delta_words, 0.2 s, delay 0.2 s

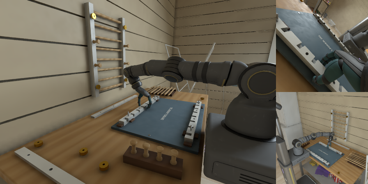R 37 278 772, -9 99 5, 89 10 -44, 42, tips 11 12 104, 17 67 105, 3 67 105. Base. Camera 309, 0 24 97, 100 0 0

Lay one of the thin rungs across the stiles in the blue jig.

R right 9 up 32 near 4 close 1t500500500i500501500m500500500
